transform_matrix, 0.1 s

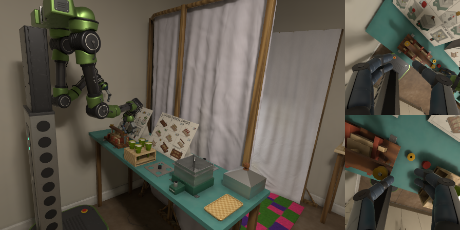R 448 -41 933, 2 -3 -100, 48 -87 3, 42, tips 0 -27 144, 12 33 147, -12 33 146. L 390 253 1141, 16 1 -99, 56 -82 8, 41, tips 0 29 145, 12 -29 147, -12 -28 146. Base. Camera -299 -1357 1436, 65 72 -23, 75 -66 6
right matrix: 0.875 0.484 0.021 0.448 0.485 -0.874 -0.027 -0.041 0.005 0.034 -0.999 0.933; gripper: 0.042; thumb: 0.000 -0.027 0.144; index: 0.012 0.033 0.147; middle: -0.012 0.033 0.146
left matrix: 0.812 0.561 0.160 0.390 0.567 -0.824 0.013 0.253 0.139 0.080 -0.987 1.141; gripper: 0.041; thumb: 0.000 0.029 0.145; index: 0.012 -0.029 0.147; middle: -0.012 -0.028 0.146
base: 0.000 0.000 0.000

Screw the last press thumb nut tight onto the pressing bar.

right matrix: 0.872 0.489 0.018 0.435 0.489 -0.872 -0.030 -0.018 0.002 0.035 -0.999 0.931; gripper: 0.052; thumb: 0.000 -0.037 0.146
left matrix: 0.812 0.561 0.161 0.390 0.567 -0.824 0.012 0.253 0.139 0.081 -0.987 1.141; index: 0.012 -0.029 0.146
